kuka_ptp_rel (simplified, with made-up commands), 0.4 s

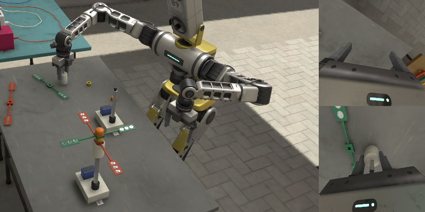R joints 115 76 -124 95 -85 80 94, 411 -443 48, 0 0 -100, -97 -23 0, 40. L joints 134 61 -123 108 -69 91 -139, 400 300 182, 0 0 -100, 0 100 0, 110. Torso joints 326. Base. Camera 1427 948 1177, -65 -48 -59, -67 72 15

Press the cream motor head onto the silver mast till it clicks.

R: PTP_REL {A1 4.01, A2 -2.31, A3 4.36, A4 3.67, A5 2.52, A6 7.31, A7 5.93}
R: GRIP(0.9)
